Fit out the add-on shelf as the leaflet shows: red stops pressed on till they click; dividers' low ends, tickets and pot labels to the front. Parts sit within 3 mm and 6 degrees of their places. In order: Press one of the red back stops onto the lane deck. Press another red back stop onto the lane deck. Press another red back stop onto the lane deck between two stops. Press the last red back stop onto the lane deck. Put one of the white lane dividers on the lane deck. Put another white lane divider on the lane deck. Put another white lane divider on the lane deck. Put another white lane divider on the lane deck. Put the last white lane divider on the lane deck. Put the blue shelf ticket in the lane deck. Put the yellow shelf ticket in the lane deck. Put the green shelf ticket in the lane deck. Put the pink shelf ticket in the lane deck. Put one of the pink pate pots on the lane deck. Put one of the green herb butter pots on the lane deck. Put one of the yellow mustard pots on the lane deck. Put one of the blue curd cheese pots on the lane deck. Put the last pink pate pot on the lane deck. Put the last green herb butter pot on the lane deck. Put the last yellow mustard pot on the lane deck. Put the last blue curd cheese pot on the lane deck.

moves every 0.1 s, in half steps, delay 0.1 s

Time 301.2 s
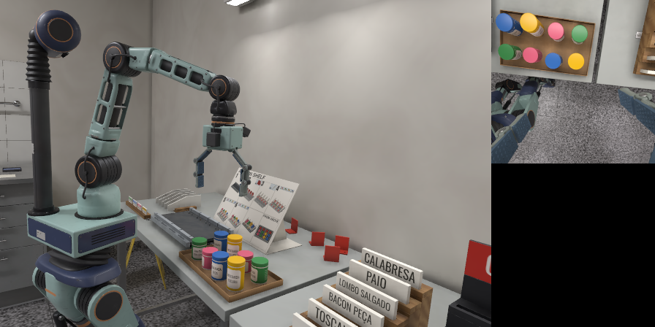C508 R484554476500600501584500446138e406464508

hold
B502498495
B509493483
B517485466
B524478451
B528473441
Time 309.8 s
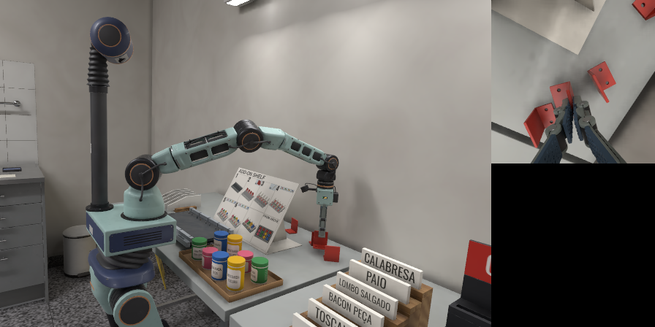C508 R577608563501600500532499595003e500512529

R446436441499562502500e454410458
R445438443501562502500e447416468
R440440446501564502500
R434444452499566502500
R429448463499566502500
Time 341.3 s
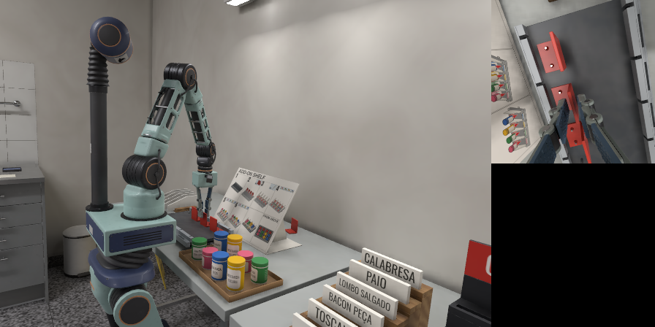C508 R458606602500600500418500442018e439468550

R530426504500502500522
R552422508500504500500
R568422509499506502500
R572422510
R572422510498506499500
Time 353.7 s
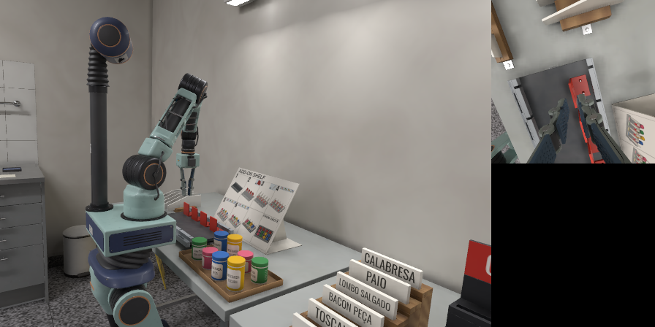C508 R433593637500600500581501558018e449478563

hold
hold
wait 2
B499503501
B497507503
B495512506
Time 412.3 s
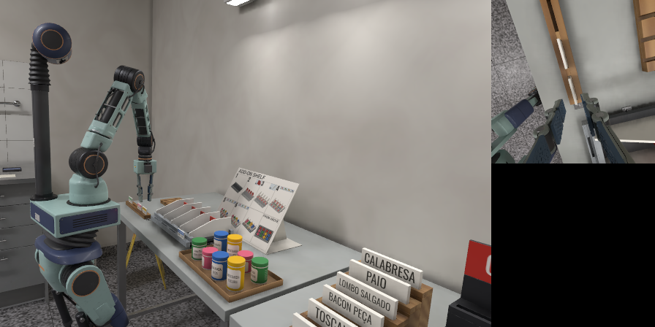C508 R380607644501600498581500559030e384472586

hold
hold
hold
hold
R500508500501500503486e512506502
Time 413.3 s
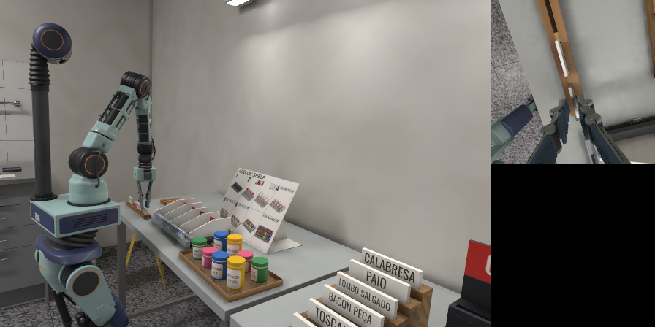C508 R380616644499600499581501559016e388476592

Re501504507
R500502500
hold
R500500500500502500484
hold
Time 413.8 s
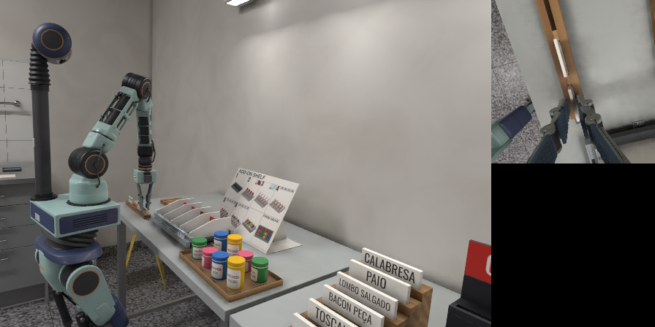C508 R380617644499600499581501558015e388477593

hold
hold
hold
hold
hold
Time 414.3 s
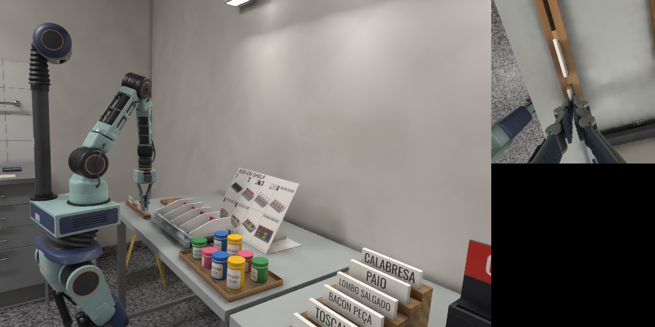C508 R380617644499600499582501558003e388477593

hold
R500486500
R503470499
R507446490
R518432478
R536444453
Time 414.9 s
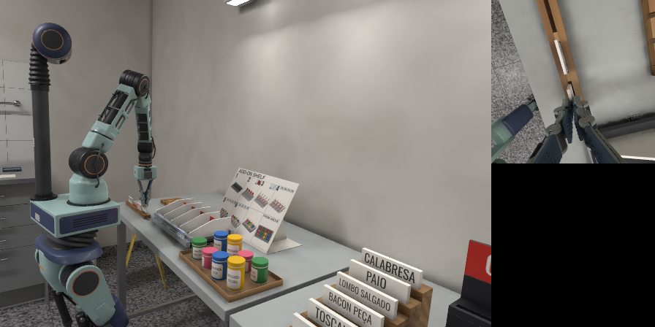C508 R381608643499600500582501558003e385471583

R551468432
R559490420
R561500421498500499500
R561502421
R559502420
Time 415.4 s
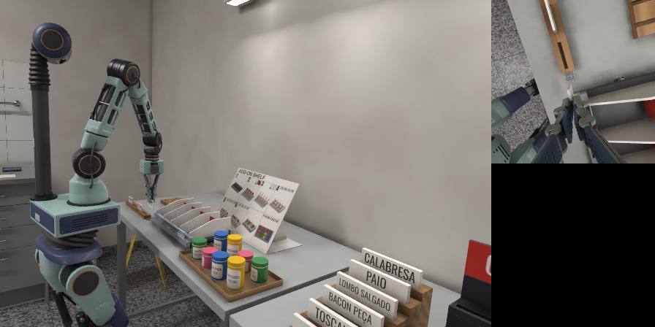C508 R396603624499600500582501558003e382465568

R561504417
R563504418
R562502419
R562502419
R561502417
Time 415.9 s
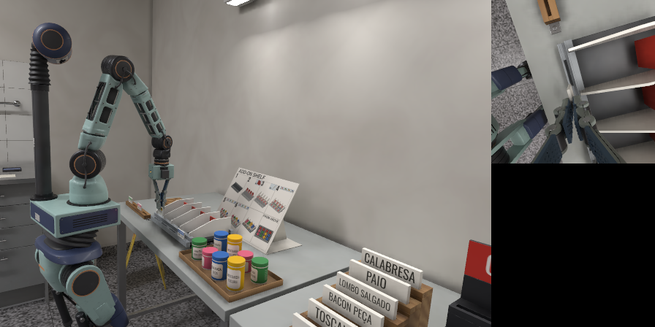C508 R413603602499600500582501558003e381464558

R559504420
R555508425
R549516435
R531524457
R513526484
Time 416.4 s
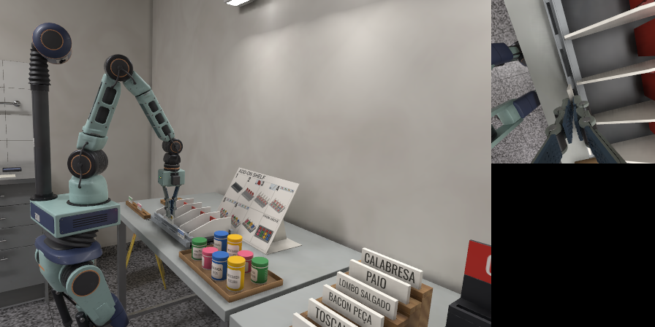C508 R427606582498600500582501558003e387465553

R501516498
hold
hold
hold
R501510503
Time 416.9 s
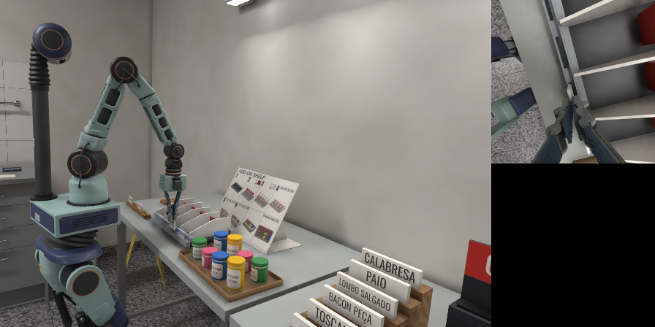C508 R428609581499600500582501558003e389466553

R501520503501498498500
R502524501
R500522500
R500512500
hold
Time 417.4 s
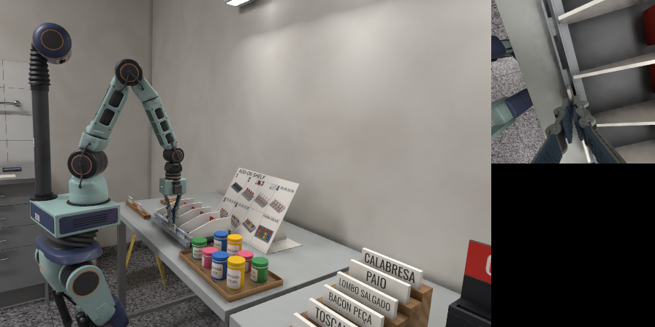C508 R428614581500600500581500559003e394468554

hold
R500502500500500500510
hold
hold
hold
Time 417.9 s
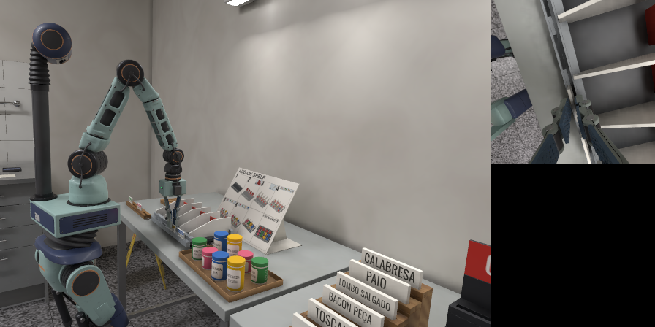C508 R428614581500600500581500559016e394468555

R500490500
R500476500
R494456508
R483436525
R464440547500500500514
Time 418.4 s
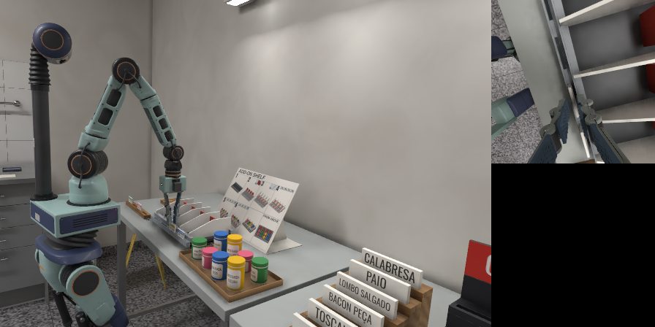C508 R427607583500600500581500558016e384464554

R449466568
R439490583
R437500587
R434504588501500503500
R435504586
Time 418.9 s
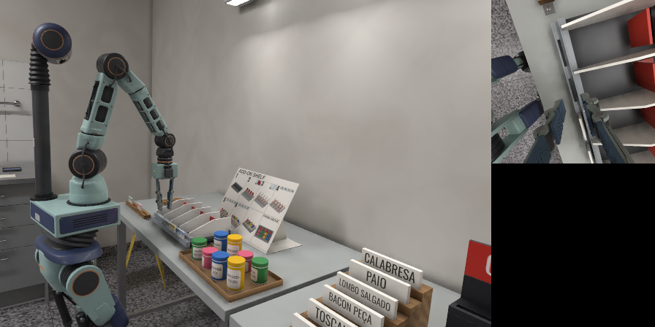C508 R412601603501600499581500558030e378463560

R434504588
R434504588e523512534
R435506586
R435504586
R435504586
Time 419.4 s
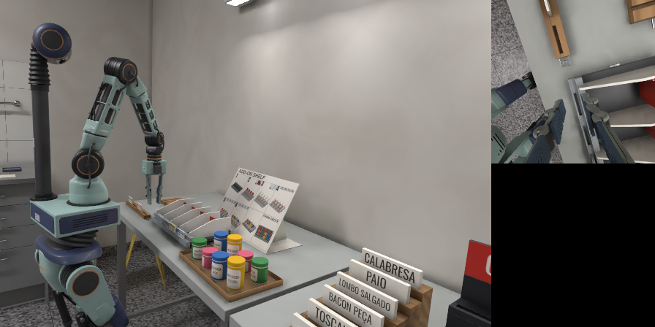C508 R394602626500600499581500558030e383467571

R434504588
R438504585
R437504587
R435504586
R435504586
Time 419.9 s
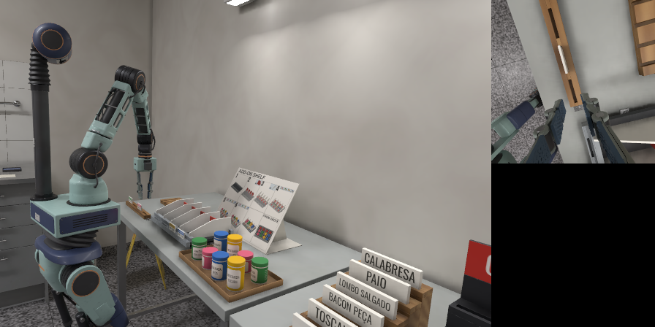C508 R376603650500600499581500559030e384474589

R435504586
R435504586
R435504586
R435504586
R439504583
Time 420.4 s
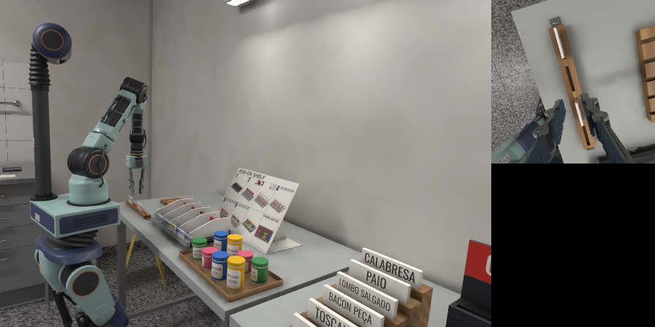C508 R358604674500600499581501559030e379485608

R442506578
R454512562
R473522535e492534532
R491522513
hold
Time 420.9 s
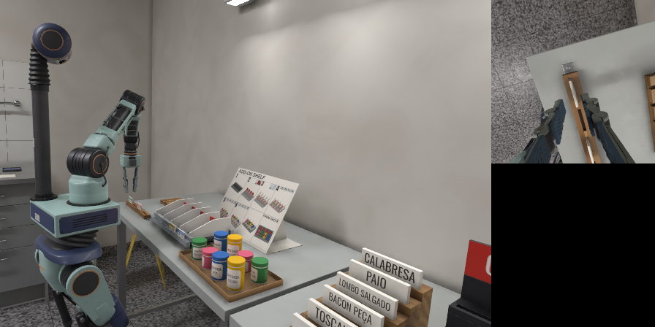C508 R346608689500600499581501559030e375495619

hold
R500500500500500500500
hold
hold
R501516498500500500486
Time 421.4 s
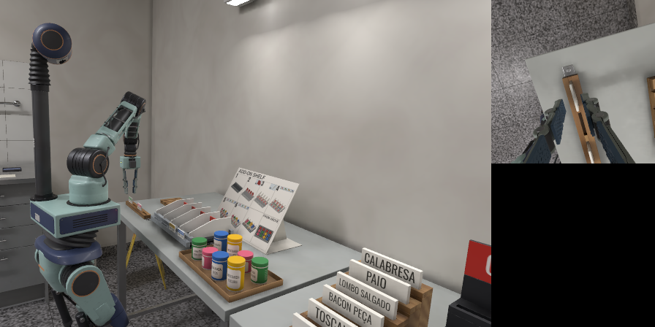C508 R346608690500600499581500559030e375495619

R503534499
R502542501
R499538502
R498522499500502500500
R500508500
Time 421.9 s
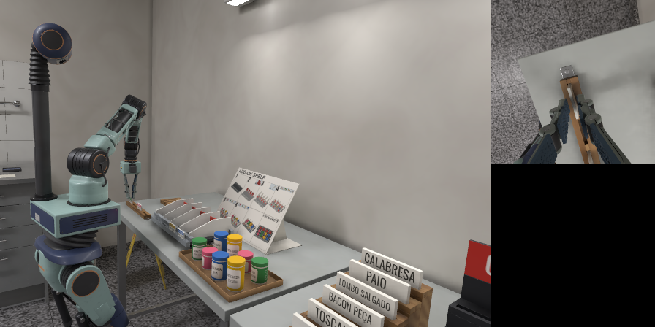C508 R346617690500600499581501558016e375499622

hold
R500500500500500500484
hold
hold
hold
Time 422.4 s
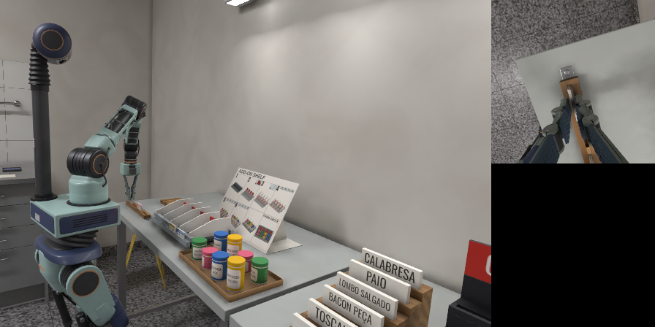C508 R346617690500600499582500558004e374499622

hold
hold
hold
hold
R500484500
R504466497
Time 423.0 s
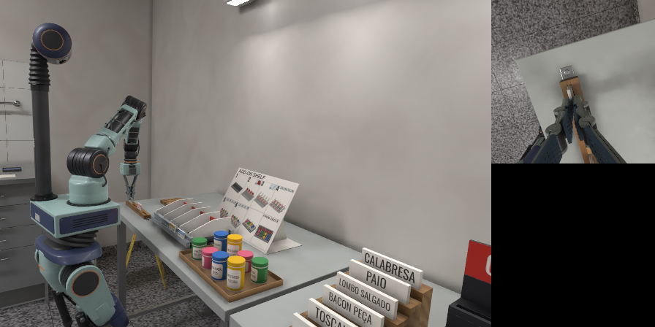C508 R346617690500600499582500558003e375498622

R515448481
R527440460
R545454440
R557476424
R564490416
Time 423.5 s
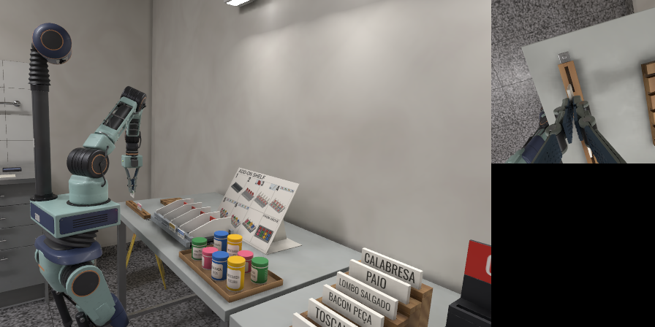C508 R354604679500600500582500558003e379485608

R564490416
R564490416
R565490414
R562492415
R562492415
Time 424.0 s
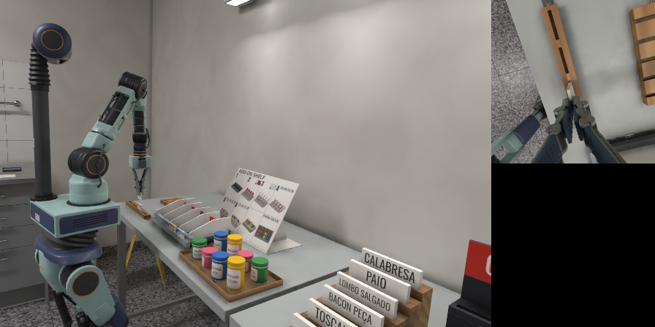C508 R372602656500600500582500558003e384473589

R565490414
R565490414
R564490416
R565490414
R565490414498498499500
